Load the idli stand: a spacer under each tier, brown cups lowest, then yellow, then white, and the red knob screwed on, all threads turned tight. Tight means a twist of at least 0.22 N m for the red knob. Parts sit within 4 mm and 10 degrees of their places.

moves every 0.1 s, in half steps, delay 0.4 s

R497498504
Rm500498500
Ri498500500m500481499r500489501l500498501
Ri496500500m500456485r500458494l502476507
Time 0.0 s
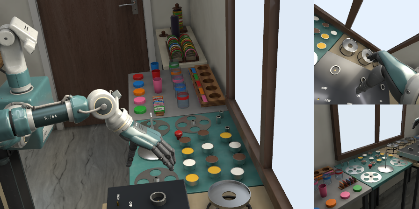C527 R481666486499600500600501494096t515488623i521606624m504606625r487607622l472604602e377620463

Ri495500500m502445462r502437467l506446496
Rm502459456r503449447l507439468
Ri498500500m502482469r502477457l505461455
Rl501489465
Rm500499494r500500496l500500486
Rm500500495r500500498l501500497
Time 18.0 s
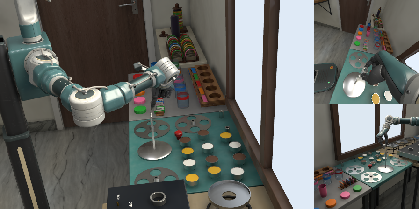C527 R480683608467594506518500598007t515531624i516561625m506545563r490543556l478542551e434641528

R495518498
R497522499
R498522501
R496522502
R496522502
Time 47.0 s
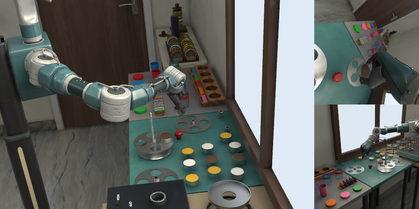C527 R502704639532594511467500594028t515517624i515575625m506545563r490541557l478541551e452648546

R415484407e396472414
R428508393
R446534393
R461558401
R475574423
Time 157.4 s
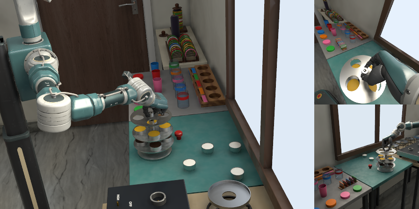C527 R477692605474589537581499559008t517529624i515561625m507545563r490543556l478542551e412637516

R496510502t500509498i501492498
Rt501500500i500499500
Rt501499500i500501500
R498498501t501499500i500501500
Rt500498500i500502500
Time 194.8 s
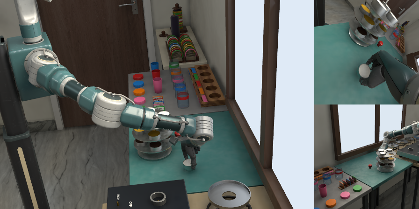C527 R510730572500600500466500594028t515516624i515574625m507543572r490540564l479539558e447651541

R488420499e486464478
R479398502m500500497r500501497l500501498e477458469
R467382502
R452378507m500500497l500501498
R438384510m500500497r499501499
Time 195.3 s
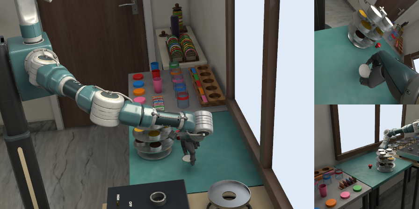C527 R509723572500600500466500594028t515516624i515575625m507544568r490540560l479539554e446649539

R422396519
R408410530t500512498m500501499r500501499l500501499
R397428545
R393446558
R395466575r499501499
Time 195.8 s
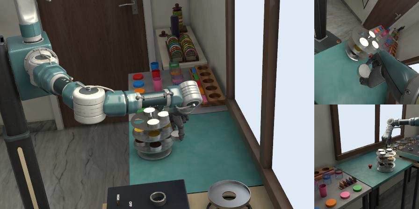C527 R499695573501600499466501594028t515516624i515575625m507544564r490541557l478541552e435639529

R402486590
R418508593
R436526585
R458536567
R477536542503500501500
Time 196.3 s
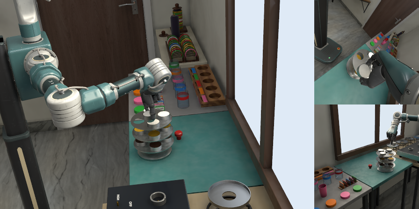C527 R474680586501600499466501594028t515516624i515575625m507545563r490542556l478542551e420636520

R490528519
R495516507
R497506504
hold
hold
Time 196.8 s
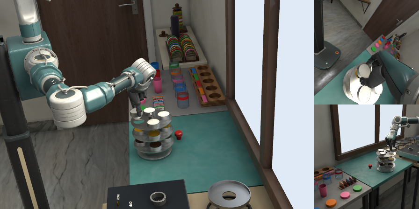C527 R463687602500600499466501594028t515516624i515575625m507545563r490542556l478542551e421636520

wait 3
R498500501
R502502504
R505506504498500501500
R505508506
R503508505
R500508504
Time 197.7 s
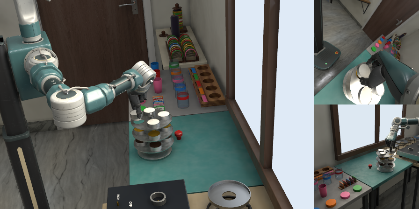C527 R463689603500600500466500594028t515516624i515575625m507545563r490542556l478542551e422637520

R498508501
R498510501
R498510501500500500500
R498510501
R498510501
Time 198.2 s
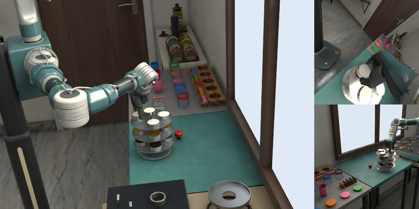C527 R464691604500600499466501594028t515516624i515575625m507545563r490542556l478542551e424637521

R496510502
R496508502t500506499i501494499
Rt500501500i500499500
Rt500499500i500501500
Rt500499500i500502500
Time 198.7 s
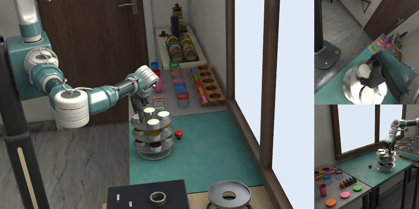C527 R464694604500600499466500594028t515516624i515575625m507545563r490542556l478542551e424638521

Rt500498500i500502500
Rt500497500i500503500
Rt500494500i500506500m500499504r500500503l500499503
Rt500496500m500500506r500499504
Ri500504500m500500506r500498507l501498506
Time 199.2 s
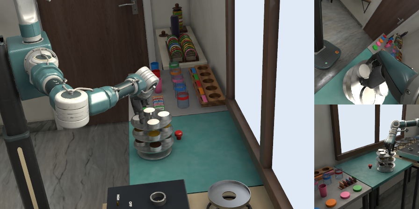C527 R464695604500600499466500594031t515514624i515577625m507545563r490542556l478542551e424638521

Rm500500506
Rm500499505r500500504l500500503
Rr500500502l500500502
Rt500501500r500500502
hold
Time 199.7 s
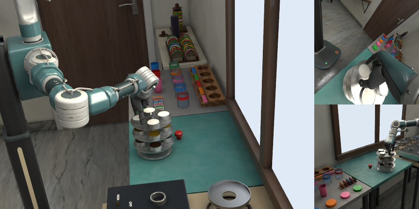C527 R464695604500600499466500594039t514509624i515583625m507544569r490540562l478540556e424638521

Rr500500502l501500501
Rm499500501
hold
R498496501
R509482500
R527468499500498500500t500503500i500497500
R560458502500490500500t500505500i500495500
R590458512500484500500i500495500
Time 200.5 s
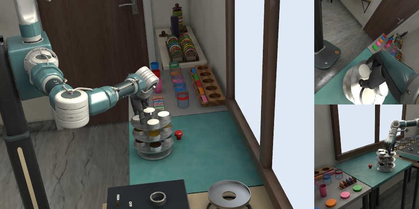C527 R464695604500600499466500594038t515510624i515584625m506543574r490540566l479539559e424638521

R610468533500476500500t500502500i500498500
R611486552500470500500t501506500i501494500m501500498r500500498l500500499
R598516571499468498500t501500500i500499500m501500500r501500500l500499500e604510604
R579544578499468498500t500504500i500495500m500500499r500500499l501500500
R552578574499466498500t500499500i500502500m500500501r500500501l500500501
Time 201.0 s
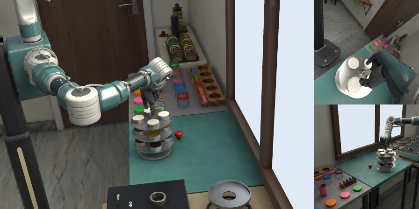C527 R478687604499600500459500591032t515514624i515579625m506543574r490540566l479539559e432638526

R533602564499466498500
R516614544499470498500
R508610528501476497500e521542557
R500586513501484497500
R498556505499490498500
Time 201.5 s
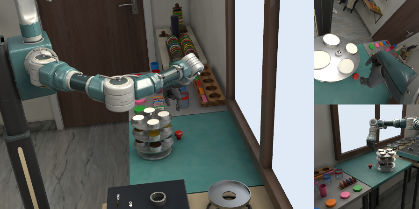C527 R499696621499600500435499576027t515517624i515576625m506543574r490540566l479539559e456643551

R496528502499494498500
R496514502
hold
hold
hold
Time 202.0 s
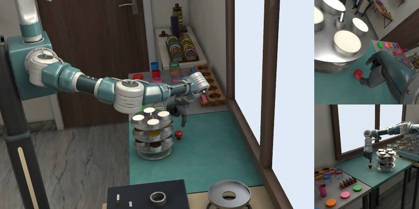C527 R501718626499600500424499565029t515516624i515578625m506543574r490540566l478539560e461652564

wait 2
R500514500
R500530500
R501542502
R499540503t500503500i500497500
R498532501t500505500i500495500
R496522500
